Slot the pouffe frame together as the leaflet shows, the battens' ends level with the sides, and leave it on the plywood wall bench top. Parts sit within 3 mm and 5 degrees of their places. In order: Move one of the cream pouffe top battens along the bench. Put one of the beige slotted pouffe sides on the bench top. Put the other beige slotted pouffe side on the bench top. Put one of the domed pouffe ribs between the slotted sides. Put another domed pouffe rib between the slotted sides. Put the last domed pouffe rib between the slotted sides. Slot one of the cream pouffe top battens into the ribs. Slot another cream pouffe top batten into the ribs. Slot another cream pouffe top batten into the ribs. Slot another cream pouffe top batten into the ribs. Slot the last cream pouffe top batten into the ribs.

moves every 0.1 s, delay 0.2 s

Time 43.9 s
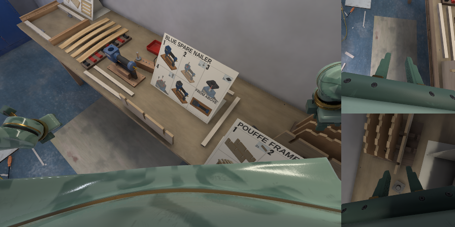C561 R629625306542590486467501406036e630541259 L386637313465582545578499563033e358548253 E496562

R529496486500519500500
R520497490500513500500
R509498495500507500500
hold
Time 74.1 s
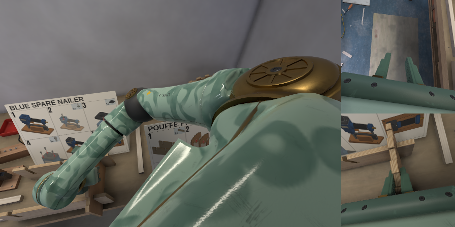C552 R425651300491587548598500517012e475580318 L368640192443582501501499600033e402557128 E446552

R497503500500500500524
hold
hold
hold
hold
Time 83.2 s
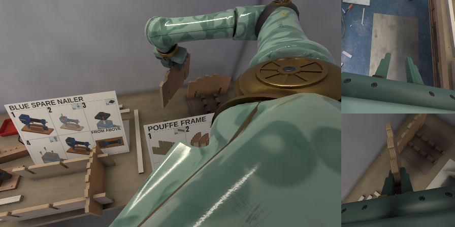C552 R501599387521586546591500459012e554543351 L368640191443582501500499600033e402557128 E446552

R445478480500475500500e492493503
R446476476500476500500e492497502
R448476472500477500500e493497502
R452476467500479501500e493494502
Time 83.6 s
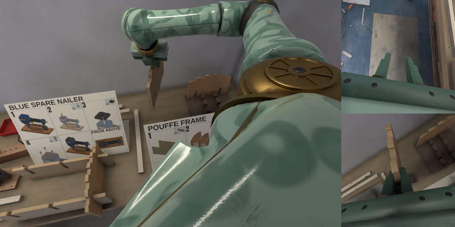C552 R479590380503586551600499495012e542542355 L368639191443582501501499600033e402557128 E446552

R455476463500480501500e492497501
R460477459500480500500e495496501
R466480460500482500500
R475486466499487500500
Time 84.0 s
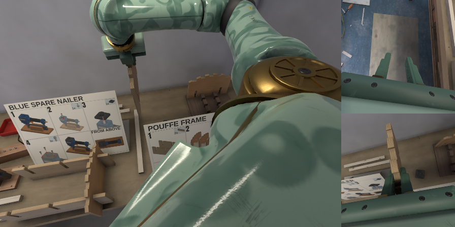C552 R461580366487586550597500526012e529540356 L368640191443582501501499600033e402557128 E446552

R483490476499491500500
R491496487
hold
R497500498
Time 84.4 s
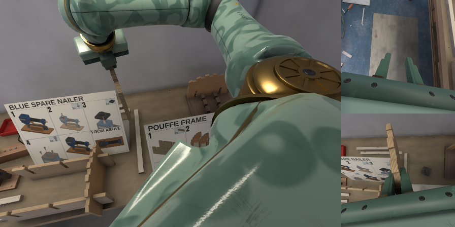C552 R452573354478586546590499543012e522537356 L369639191443582501501499600033e402557128 E446552

hold
hold
hold
hold
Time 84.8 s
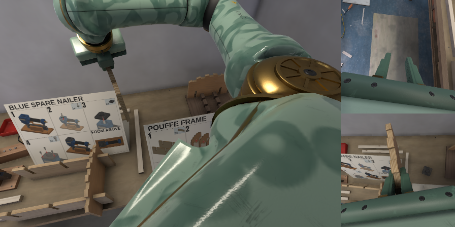C552 R452573353478586546590500543012e522537356 L369639191443582501501499600033e402557128 E446552

hold
R497501499
hold
R497501499
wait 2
B502503499
B506512498
B512525496
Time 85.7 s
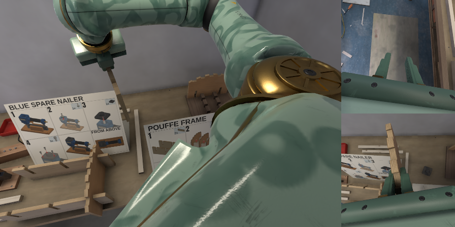C552 R452573353478586546590500543012e521537356 L368639191443582501501499600033e401557128 E446552

B518537494
B524546492
B527552491
B527553491
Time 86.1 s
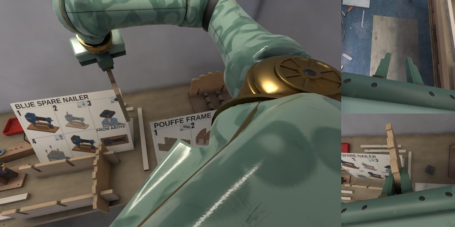C552 R451573353478586546590500543012e518537354 L368639191442582501500499600033e398557127 E445552

B526551492
B523546492
B519537494
B513525496
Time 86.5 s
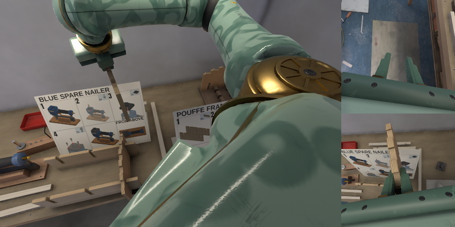C552 R452573353478586546590500543012e520537355 L368639191443582501501499600033e399557127 E446552

B506512498
hold
hold
hold
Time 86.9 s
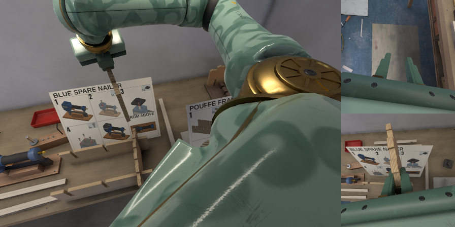C552 R452573353479586546590499543012e522537356 L369640192443582501501499600033e403557128 E446552

hold
R491506489 L496503498
R490513482
R487519478499501499500 L498502500500500500500
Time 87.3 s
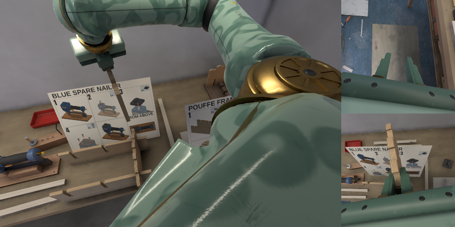C552 R451573353478586546590500543012e520537356 L368639191443582501501499600033e402557128 E446552

R484523476
R480529472499502499500 L497504499
R478535467499502500500
R478537464499503500500
